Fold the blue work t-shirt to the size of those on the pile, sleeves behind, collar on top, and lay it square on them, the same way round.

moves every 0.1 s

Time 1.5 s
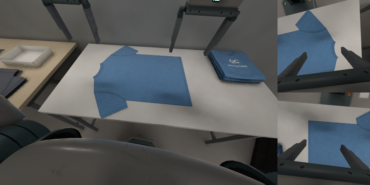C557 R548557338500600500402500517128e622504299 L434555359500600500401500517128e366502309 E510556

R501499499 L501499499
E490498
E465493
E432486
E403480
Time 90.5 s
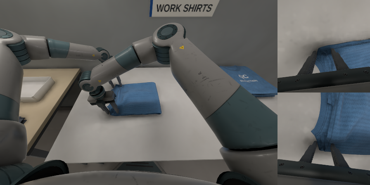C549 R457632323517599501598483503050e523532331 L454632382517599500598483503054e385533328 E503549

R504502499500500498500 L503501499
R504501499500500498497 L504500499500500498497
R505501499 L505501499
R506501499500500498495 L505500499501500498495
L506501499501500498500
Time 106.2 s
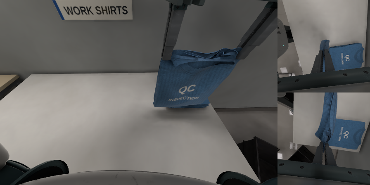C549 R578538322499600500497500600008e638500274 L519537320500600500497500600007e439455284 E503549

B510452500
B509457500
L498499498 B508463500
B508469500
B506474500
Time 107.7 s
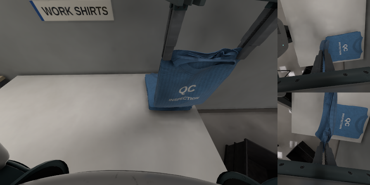C549 R578538322499600500497500600008e641501275 L519537320500600500497500600007e442455285 E503549

hold
hold
hold
hold
hold
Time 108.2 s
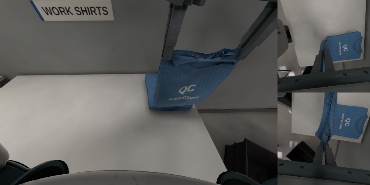C549 R578537322500600500497500600008e642500275 L519537320500600500497500600007e442455285 E503549

hold
E494499
E474496
E446492
E426490
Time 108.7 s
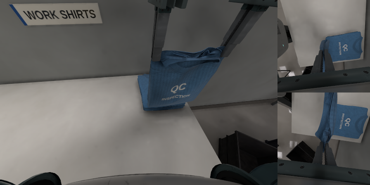C548 R570538328500600500488500599008e637501287 L511537321500600500488500599007e438455279 E498548

E427490
E449493
hold
hold
hold
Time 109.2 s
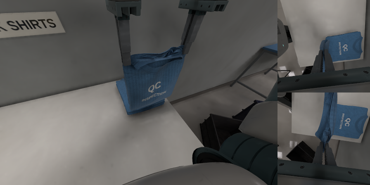C546 R542538343500600500463500593008e617501321 L487538321500600500463500593007e427456262 E483546

hold
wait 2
R499505497 L499506497
R498512496 L498513496
R498518495 L497519496
R498520495 L497521496
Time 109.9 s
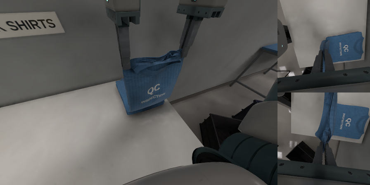C546 R541542343500600500463500593008e618503322 L487542320500600500463500593007e427456262 E483546

R498521494 L497521496
R498520496 L497520497
R494516508 L493516508
R489511521e489502511 L489512521
R485508532e483500515 L485509532
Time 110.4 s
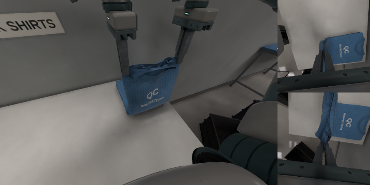C546 R539549346500600500463500593008e618506324 L484549324500600500463500593007e426458265 E483546

R483507538e480499516 L483508538
R483510539 L483510539
R483512539 L484513538
R484514538 L483515538
R484516539 L483517538
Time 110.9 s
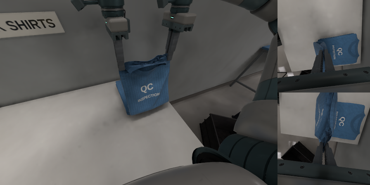C546 R533553359500600499463501593008e610506330 L479553337500600500463500593007e425464275 E483546

R484520539 L483520538
R483524538e478508519 L483524538
R484527538 L484527538
R484529537 L484529537
R485532535 L484532535
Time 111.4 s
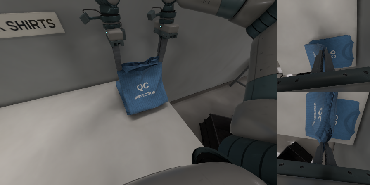C546 R527565376500600499463501593008e602510337 L472565354500600500463500593007e424473286 E483546

R486536533 L485536533
R486538532 L485538532
R487540531 L487540531
R487540529e480519516 L487540529
R488540526e481517514 L488540526
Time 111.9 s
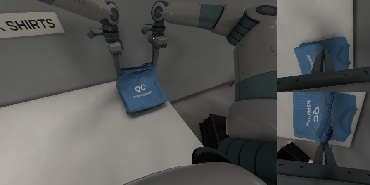C546 R521580389500600499463501593008e594517344 L467580367500600500463500593007e424485297 E483546

R489539524e482518513 L489540523
R491537521 L490537522
R493527515 L493527515
L495515508
hold
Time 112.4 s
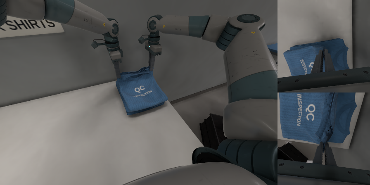C546 R519592396500600499463501593008e589523347 L464592374500600500463500593007e424494304 E483546

hold
hold
hold
hold
hold
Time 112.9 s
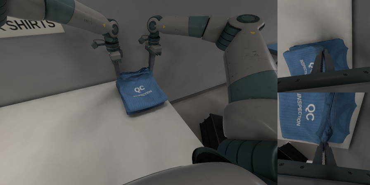C546 R519592396500600500463500593008e589523348 L464592374500600500463500593007e424495304 E483546

hold
L500499498
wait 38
R495507505 L494507505
R491516511 L490516511e494522512
R487523516 L486523516e490532517
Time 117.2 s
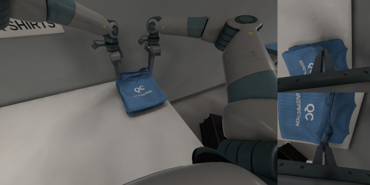C546 R518594398500600500463500593008e587524349 L463594376500600500463500593007e423497306 E483546

R486526519 L485527517e489535518
R487526519 L486526518e490537517
R490525518 L489525517e493538517
R492525517 L491525516
R493524517 L492524516
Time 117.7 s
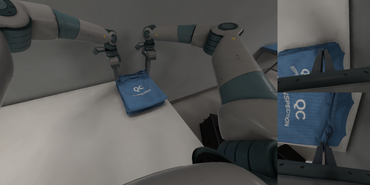C546 R513604405500600499463501593008e580530352 L458604383500600500463500593008e419510311 E483546

R494521514 L494522514
R496517511 L495518511
R497514509 L497515509
R498513508 L497513507e502522508
R498513507 L498512507e501525509
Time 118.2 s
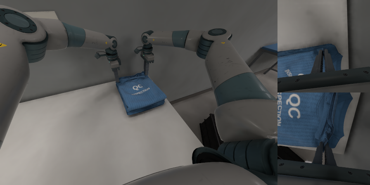C546 R512612410500600499463500593008e576535354 L457612388500600500463500593008e421518315 E483546

R498512507 L498512507e500525508
R499509505 L498509505
hold
hold
hold
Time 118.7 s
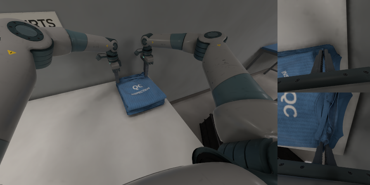C546 R511615413500600499463500593008e574537355 L456615390500600500463500593008e420523316 E483546

hold
hold
R499500499
L499501499
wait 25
R499499501502500500505 L498500501501500501505
R498498503503500500511 L498499503502500501511
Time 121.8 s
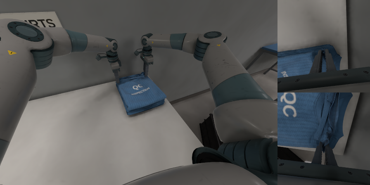C546 R511616413500600500463500593013e574537355 L456615391500600500462500593013e420523317 E483546

R497497504504500501500 L497498504503500501500
R497495504504500501509 L497496504504500501509
R497495504504500501500 L497496504504500501500
R497496504504500501509 L497496504504500502509
R497497505504500502500 L497496504504500502500
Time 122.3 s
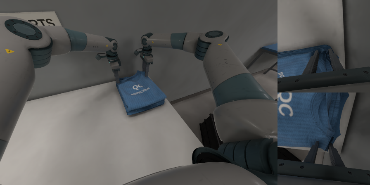C546 R510615415498600505463495593037e575536355 L455615393498600504462495593037e420522316 E483546

R497497505504500502509 L497496504504500502509
R497496504 L497496504504500501500
R497496504503500501500 L497496504504500501500
hold
hold
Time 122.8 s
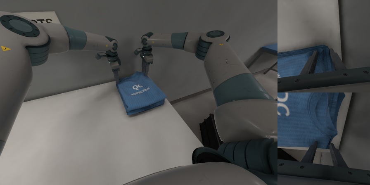C546 R509614417496600509463490592046e576536355 L454614395496599509463490592046e420520315 E483546

R499498500501500500500
R500498499
hold
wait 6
R499496499501500500500 L499496499
R499492499502500501500 L499493500501500501500
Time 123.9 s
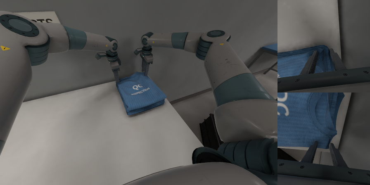C546 R509613417496599510463489592046e576536354 L454613395496599510463489592046e420520315 E483546

R499489500 L499490500502500501500
R499488500502500501500 L499489499
R499488500 L499488499502500501500
R499488499502500501500 L499487499502500501500
R500484495503500501500 L500484496504500501500
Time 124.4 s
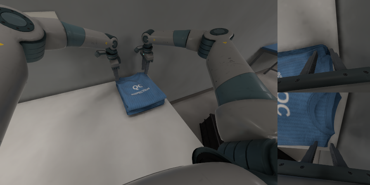C546 R509609417495599512463487592046e577534354 L454609395495599512463487592046e420517314 E483546

R502480491505500502500 L502480492505500501500
R504476488506500502500 L503476489506500502500
R504476488506500502500 L504476487505500502500
R503482491 L503482490
L501490494502500501500
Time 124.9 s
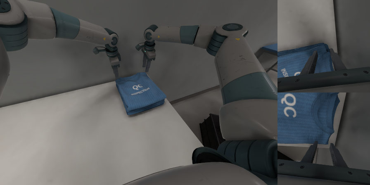C546 R511601414493598519464479591046e584530352 L455601392492598519463480591046e419507310 E483546

hold
R499498498
hold
L500498498
hold
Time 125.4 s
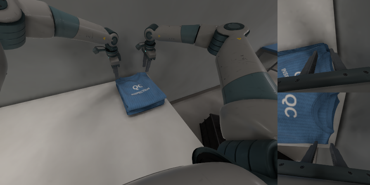C546 R511601414492598519463479591046e585529351 L455601392492598519463479591046e419506310 E483546

hold
R504486488499500500515 L504486488499500499515
R508472477498500499529e509484493 L508472477498500499529
R512459468497500499500e514477489 L512459468497500498500
R513454464496500498515 L513454463496500498515
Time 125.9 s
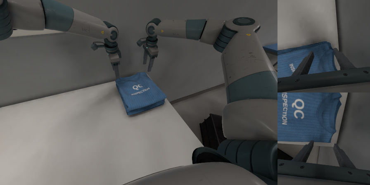C546 R513593407493598517463481591089e588525349 L458593385493598517463481591088e418501306 E483546

R513454463496500498500 L513454463496500498500
R513455463496500498510 L513456463495500499510
R515460461495500498500 L514461461495500498500
R516464458494500498509 L516465458494500498509
R517468456494500498500 L517468455494500498500
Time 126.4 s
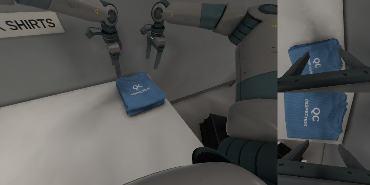C546 R519577393495599511463488592109e595517343 L464577371496599511463488592109e416489298 E483546

R517470455494500497510e515485487 L517470455494500498510
R517471455494500497500e515485486 L517471455494500498500
R517471454493500497509e514485486 L516472455494500497509
R517472454493500497500 L516472454493500497500
R516473457494500498500 L515473457494500497500
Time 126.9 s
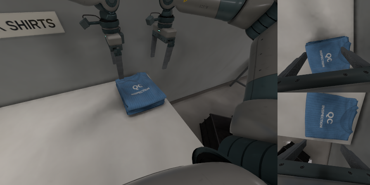C546 R526566376499600504463496593128e602511337 L471566354499600503462496593128e415480291 E483546

R511480468495500498500 L512480468495500498500
R506488481 L507488481
hold
hold
hold
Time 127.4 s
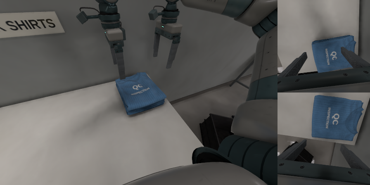C546 R528562370500600500463500593128e605509335 L473562348500600500462500593128e414477288 E483546

L499499498
hold
hold
hold
hold
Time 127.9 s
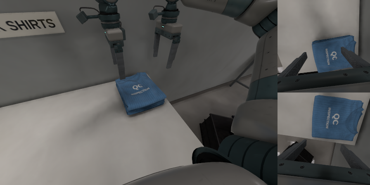C546 R528562370500600500463500593128e605509335 L473562347500600500462500593128e414477288 E483546

hold
hold
hold
hold
